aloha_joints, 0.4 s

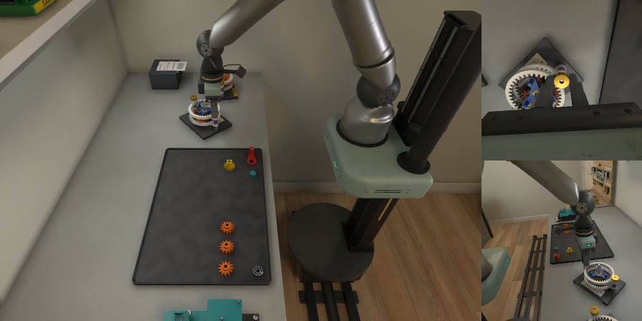R joints -9 27 -17 108 11 47 -18, 525 -42 85, 1 0 -100, -7 100 0, 23. Torso joints 513. Base. Camera 441 762 662, 0 -71 -71, -100 0 1
[-0.149, 0.463, -0.295, 1.884, 0.184, 0.816, -0.309, 0.21, 0.513, 0.000, 0.000, 0.000]

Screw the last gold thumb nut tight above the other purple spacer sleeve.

[-0.308, 0.493, -0.493, 1.882, 0.302, 0.842, 0.485, 0.10, 0.513, 0.000, 0.000, 0.000]
